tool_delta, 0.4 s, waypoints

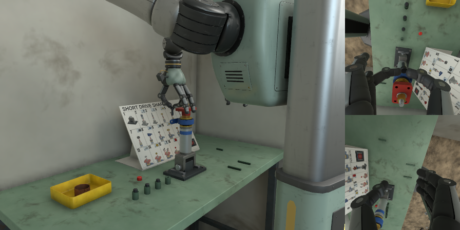R 302 144 1264, 0 100 0, 90 0 -43, 63, tips 0 -41 144, 23 40 146, 0 40 146, -23 39 147. L 2 137 1014, 0 100 -1, -80 0 59, 9, tips 0 16 129, 23 -79 145, 0 -10 131, -23 -77 146. Base. Camera 423, 0 16 99, 100 0 0

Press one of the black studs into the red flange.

R500500500500500500501t500500500i500500500m500500500r500500500 L427512436501501478491t500495497i500501501m500507496r500500500
